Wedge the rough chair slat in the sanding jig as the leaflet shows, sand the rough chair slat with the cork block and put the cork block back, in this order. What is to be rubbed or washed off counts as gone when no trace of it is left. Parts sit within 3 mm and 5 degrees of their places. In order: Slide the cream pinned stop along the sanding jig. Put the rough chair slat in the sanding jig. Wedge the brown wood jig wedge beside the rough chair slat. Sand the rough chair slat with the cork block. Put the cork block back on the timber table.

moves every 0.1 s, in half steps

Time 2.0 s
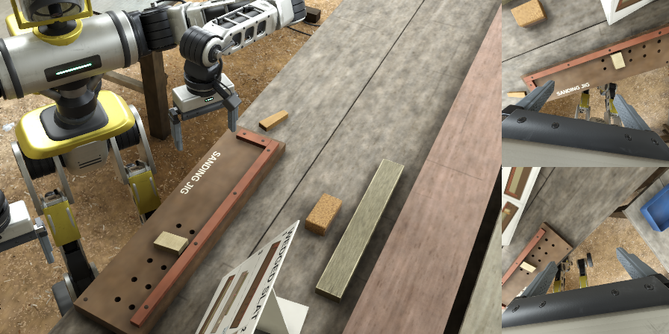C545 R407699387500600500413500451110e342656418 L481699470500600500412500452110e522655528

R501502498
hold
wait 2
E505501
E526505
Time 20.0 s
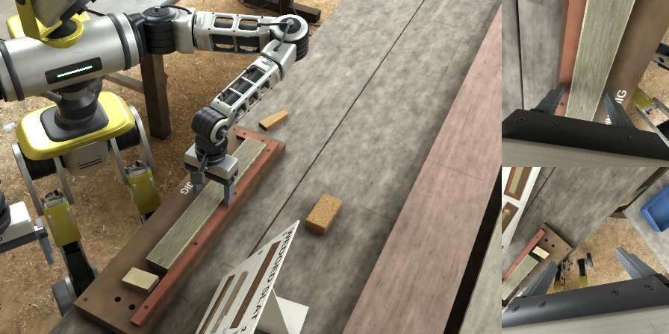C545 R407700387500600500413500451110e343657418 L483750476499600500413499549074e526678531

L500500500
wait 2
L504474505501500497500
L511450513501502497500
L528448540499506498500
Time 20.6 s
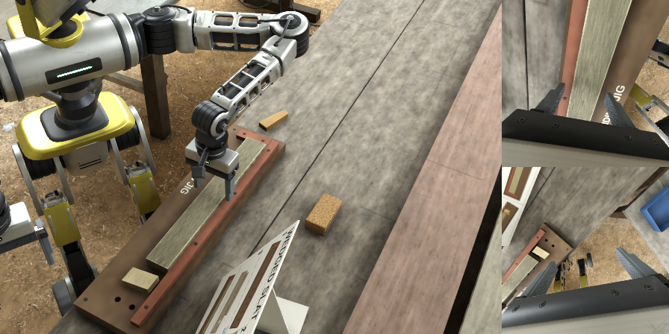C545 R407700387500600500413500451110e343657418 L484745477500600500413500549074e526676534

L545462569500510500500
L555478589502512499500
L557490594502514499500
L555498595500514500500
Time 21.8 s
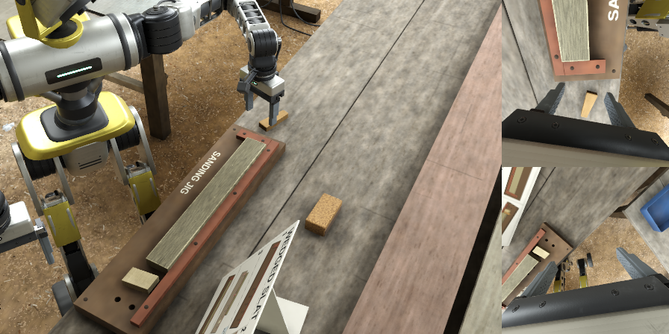C545 R407699387500600500413501451110e343657418 L512740539501600499431501572074e487689607

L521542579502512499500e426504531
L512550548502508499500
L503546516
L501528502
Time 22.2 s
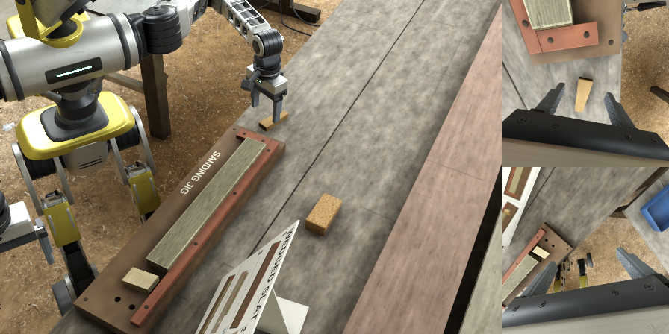C545 R407700387500600500413500451110e343657418 L515750550501600500436501577074e477690612

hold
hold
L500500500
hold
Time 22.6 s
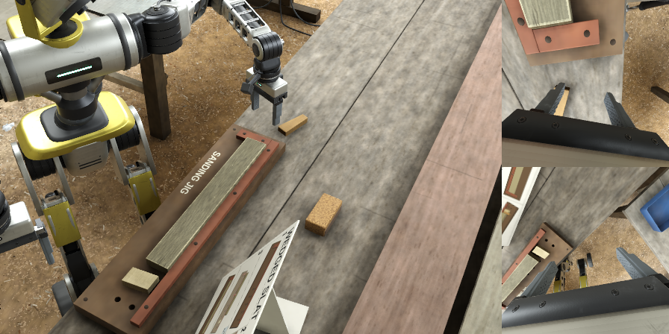C545 R407700387500600500413500451110e343657418 L515751550501600500436501576074e477690611

hold
L514490493500500500486
L531482487
L548486481e546504480
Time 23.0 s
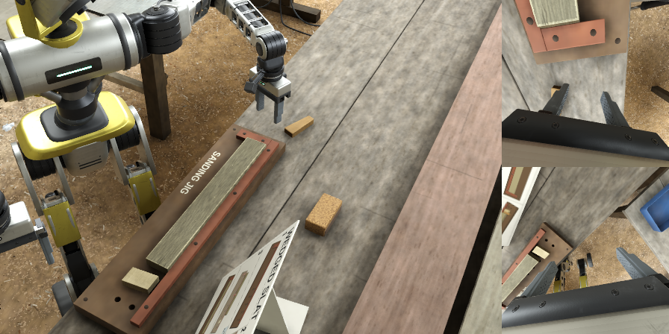C545 R407700387500600500413500451110e343657418 L519749549501600500436501576060e480689610

L558496478499500503500e554506474
L549508483
L531516490
L513512496
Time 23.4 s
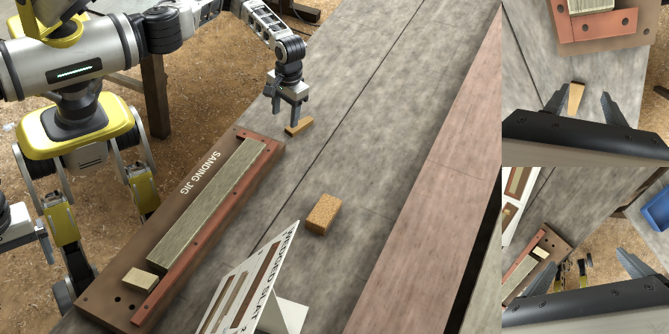C545 R407700387500600500413500451110e343657418 L528750545500600500436500576060e489690606

hold
hold
L500500500
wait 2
L507514496
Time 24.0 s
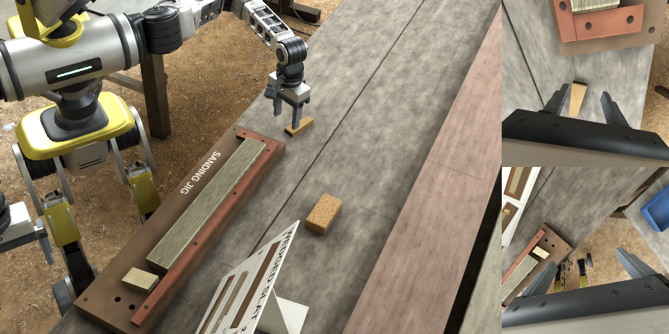C545 R407700387500600500413500451110e343657418 L529751545500600500436500576060e490690606

L515526495500498500500
L517534494
L513536496
L506530499
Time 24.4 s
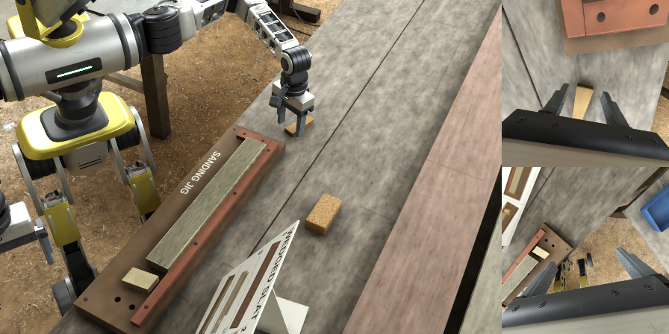C545 R407700387500600500413500451110e343657418 L532757544500600500435500576060e493689603

L500520500e503506496
L500510500
hold
hold
hold
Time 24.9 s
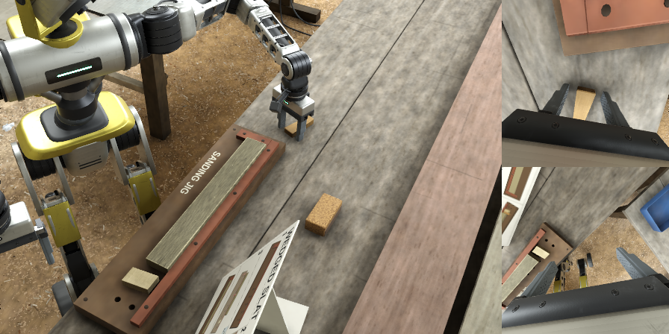C545 R407700387500600500413500451110e343657418 L532760544500600500435500576060e494690603

L500500500500500500460
L500500500500500500460
L500500500500500500460
L500500500500500500490
L500500500500500500490
L500500500500500500490
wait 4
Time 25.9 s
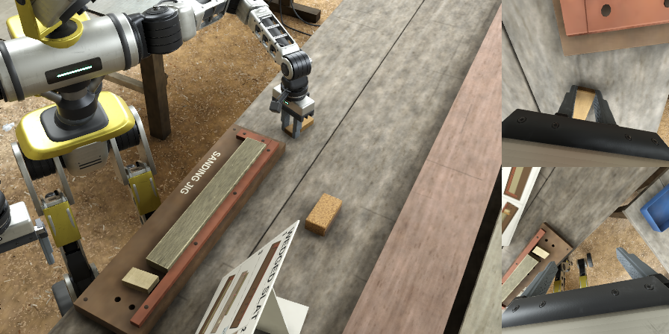C545 R407700387500600500413500451110e343657418 L532760544500600500435500576031e494690603

L500474500
L497446499
L492424493500508500500e492500506
L485416483500516500500e500502500
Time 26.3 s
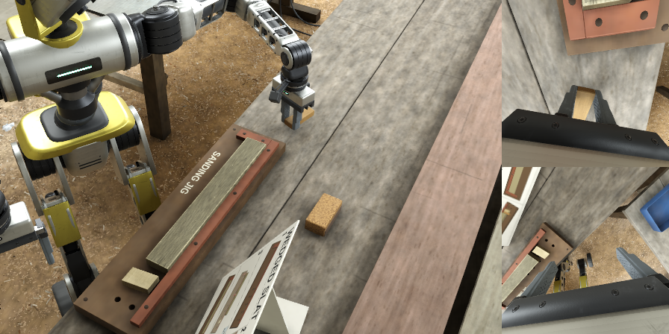C545 R407700387500600500413500451110e343657418 L532750543500600500437501577031e492689604

L466430459500520500500e518500487
L445454433501522502500e537494475
L435476421501522502500e550488462
L431492418500522500500e555484458
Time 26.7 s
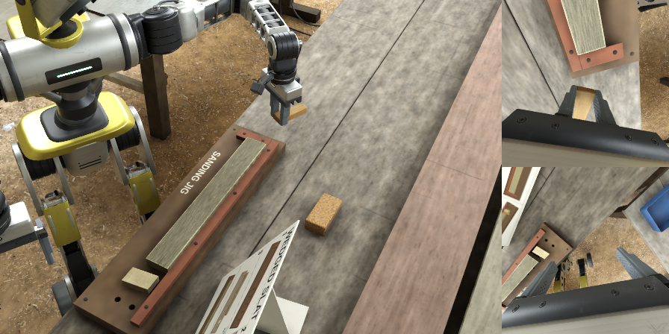C545 R407700387500600500413500451110e343657418 L521739531500600500449500586031e499688599

L430500416500522500500e562484445
L431500418498522501500
L431498418498522501500
L429500419501522502500
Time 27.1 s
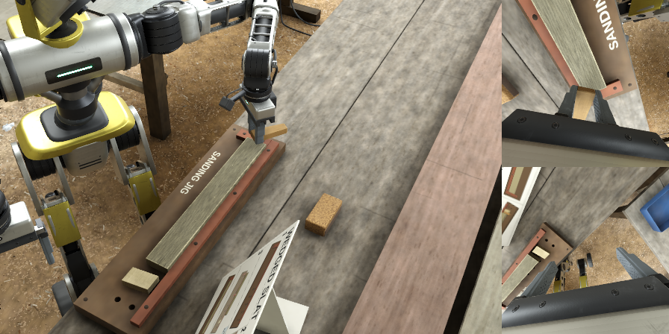C545 R407700387500600500413500451110e343657418 L506739513501600500465500594031e513683585

L429500419501522502500
L427500420498522501500
L426500421498522501500
L427500422498522501500e527468364
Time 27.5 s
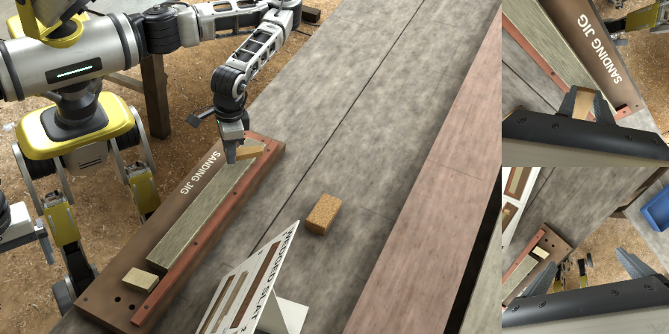C545 R407700387500600500413500451110e343657418 L490739496500600500481500598031e525677558

L427500422498522501500e514472364
L425500423498522501500e498474363
L423500424498522501500e487486368
L423498424498522501500e474488373
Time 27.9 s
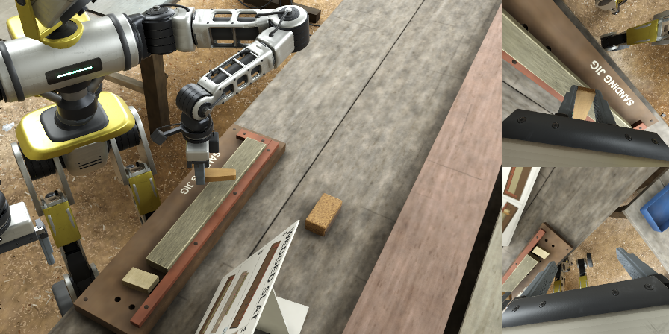C545 R407700387500600500413500451110e343657418 L474739479501600500498500600031e525672528

L422500427500522500500e462492376
L422500427500522500500e454492387
L420500428498522501500
L419498430498522501500
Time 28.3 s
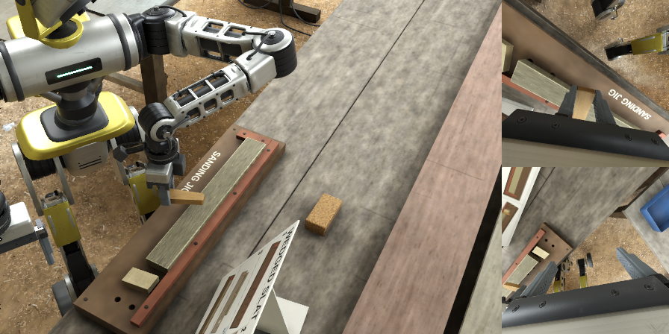C545 R407700387500600500413500451110e343658418 L456739463501600500514500599031e515670503

L419498430498522501500
L419500430498522501500
L419504430498522501500e421506425
L422510431500520500500e421508434
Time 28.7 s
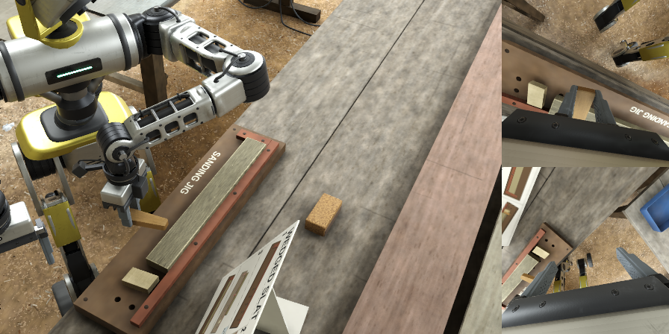C545 R407700387500600500413500451110e343657418 L438739448500600500530500595031e499672485

L431526440500520500500e430520447
L445544451498518501500e440532460
L471552472498512501500e468532480
L492546488e488522493
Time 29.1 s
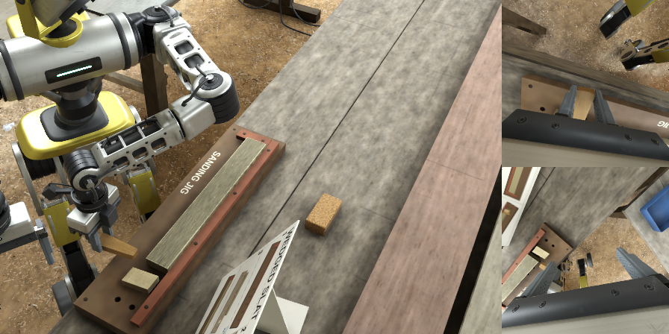C545 R406700387500600500413500451110e342657418 L426747438500600500542500591031e486677475

L504528498e503514501
L503510501
hold
hold
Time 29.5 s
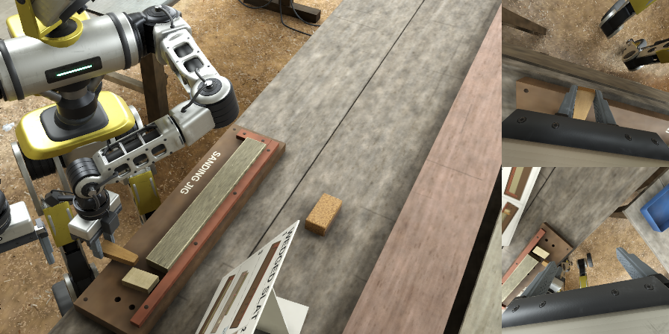C545 R407700387500600500413500451110e342657418 L426751438500600500542500591031e486679475

hold
L509504496
L518510491
L525512488
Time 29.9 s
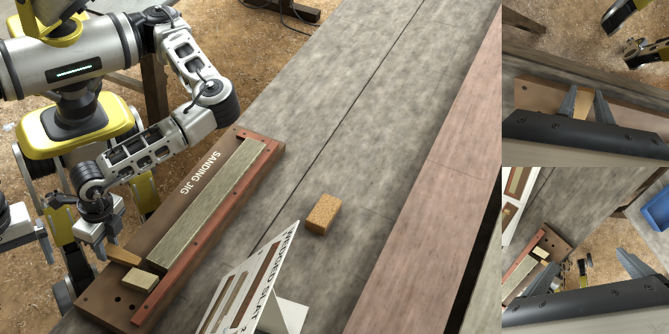C545 R407700387500600500413500451110e342657418 L429752437500600500542500591031e487680476

L529510486
L532506484
L532502484
L529500486
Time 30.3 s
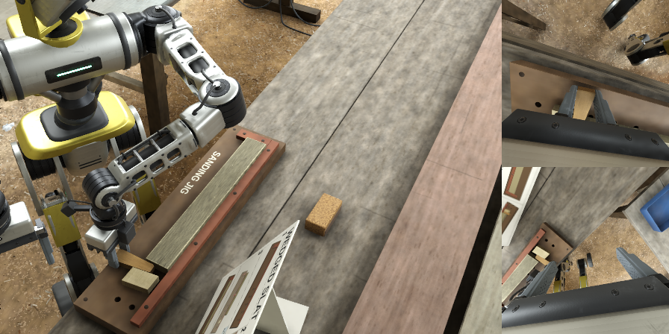C545 R407700387500600500413500451110e342657418 L436753433500600500542500591031e490681477

L525500488
L522500489
L518500491
L513500494
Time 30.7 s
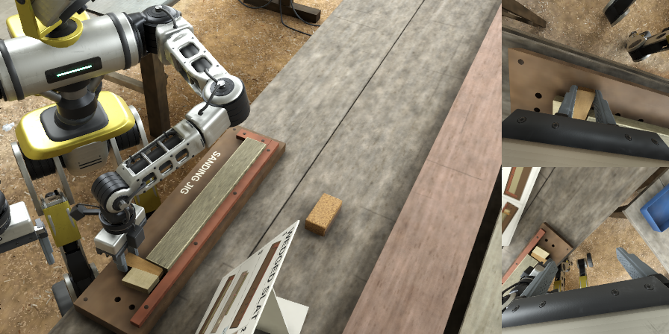C545 R407700387500600500413500451110e342657418 L440753431500600500542500591031e492681478

L509498496
hold
L502500499
hold
hold
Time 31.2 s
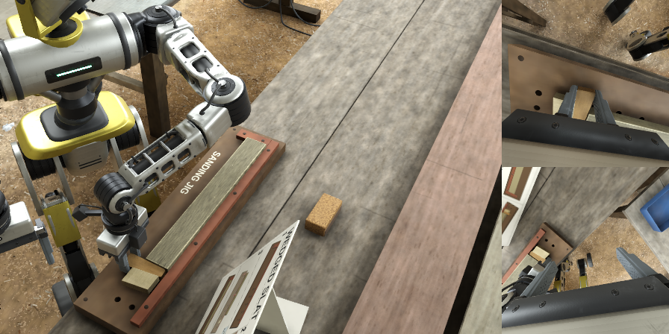C545 R407700387500600500413500451110e342657418 L441753431500600500542500591031e492681479

L500500500500500500518
hold
hold
hold
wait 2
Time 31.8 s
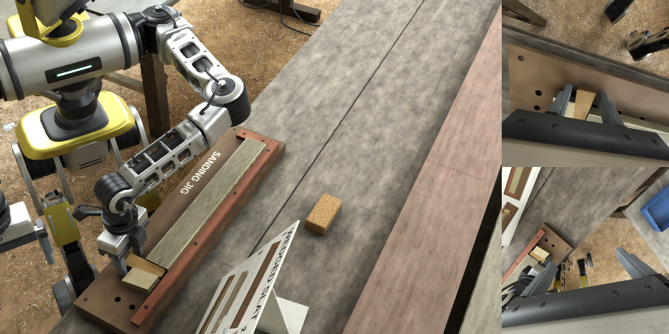C545 R407700387500600500413500451110e342657418 L441753431500600500542500591049e492681479

L500474500500500500532
L505448502500498500500
L529438510500486500500e528458522
L557444521500472500500
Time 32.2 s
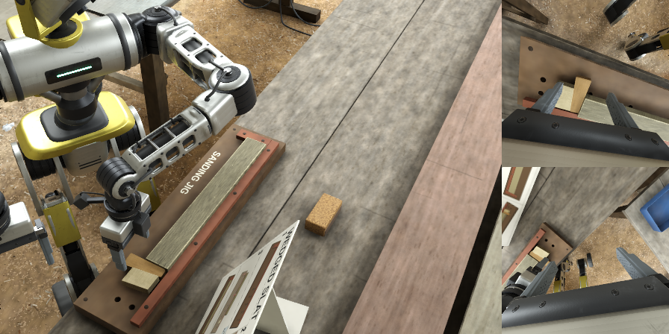C545 R406700387500600500413500451110e343657418 L445743432500600500536500593081e495676481

L581462529500464500500
L594480534500462500500
L600494536500462500500
L602500537502460499500e555492567
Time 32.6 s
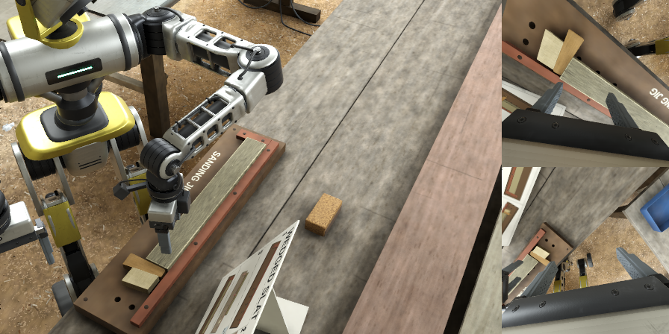C545 R407700387500600500413500451110e343658418 L466739440500600499508501600081e509673494

L602502537502460499500
L600500536500460500500
L601500538500460500500
L602500537502462499500
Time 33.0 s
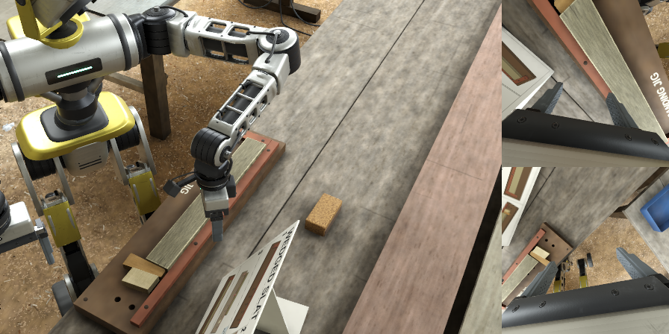C545 R407700387500600500413501451110e343658418 L488739448500600499477501597081e519673510

L602500535502462499500e527496569
L602500535500460500500
L602500535500460500500
L601500538500460500500
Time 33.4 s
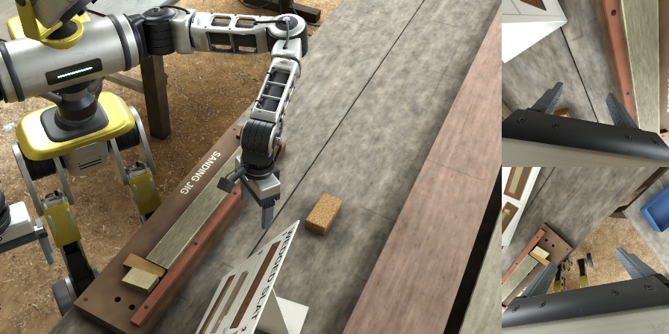C545 R407700387500600500413500451110e343658418 L510739456500600500449500586081e524673524

L600500536500460500500
L602500535502460499500e507500541
L602502537502462499500e504496536
L600504536499462498500
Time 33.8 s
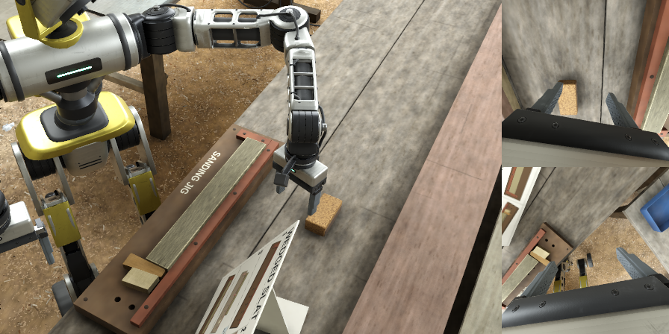C545 R407700387500600500413501451110e343657418 L532739464500600500426500568081e526674534

L594510534499462498500
L584518530500466500500
L553530518500480500500
L523538506
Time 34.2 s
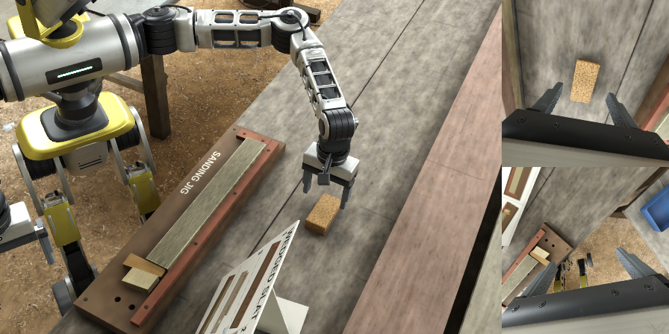C545 R407700387500600500413500451110e343658418 L547744469500600500414500551081e527676537

L505526502
hold
L500500500
hold
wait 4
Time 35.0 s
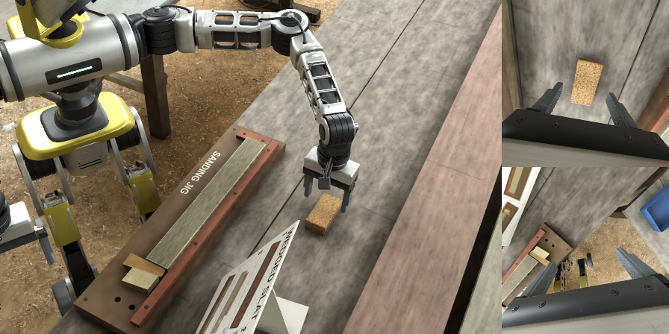C545 R407700387500600500413500451110e343657418 L548746469500600500414500552081e527678537

L499500498
hold
hold
hold
L498518501500498500500e501500497
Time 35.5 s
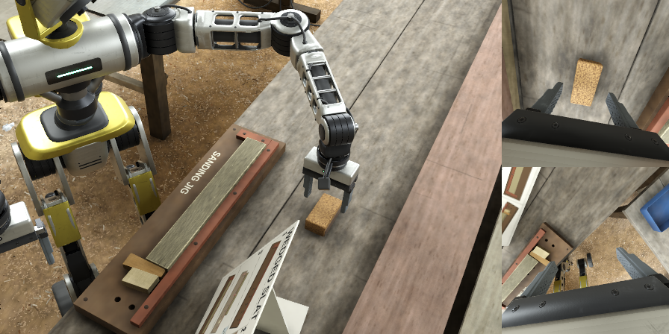C545 R407700387500600500413500451110e343657418 L548746469500600500414500552081e527678537

L500538500e500506491
L500548500e501510488
L501548502
L500536500
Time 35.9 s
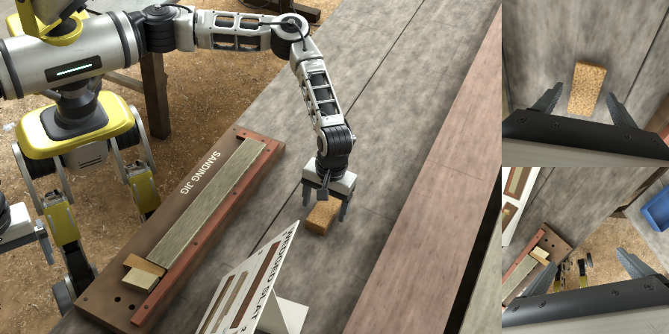C545 R407700387500600500413500451110e342657418 L547755469500600500414500551081e527680535

L500524500
L500512500
L500504500
hold
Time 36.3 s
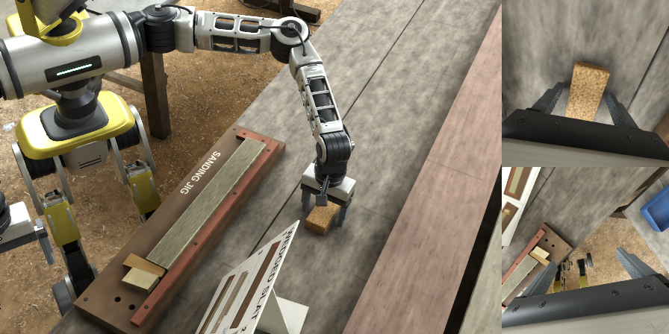C545 R407700387500600500413500451110e342657418 L547759469500600500414500551081e527681534

hold
L500500500500500500460
L500500500500500500460
L500500500500500500460
L500500500500500500460
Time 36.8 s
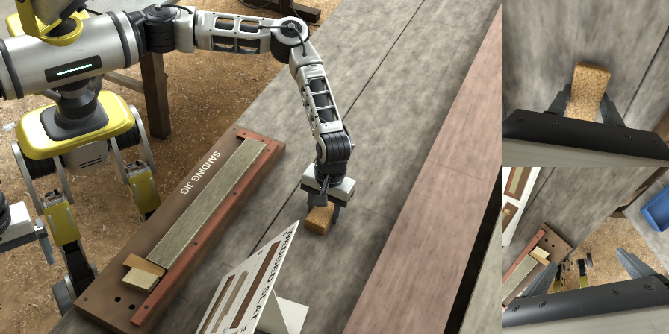C545 R407700387500600500413500451110e342657418 L547759469500600500414500551051e526681534

L500500500500500500490
L500500500500500500490
L500500500500500500490
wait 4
L500474500
L501446502
L494424510
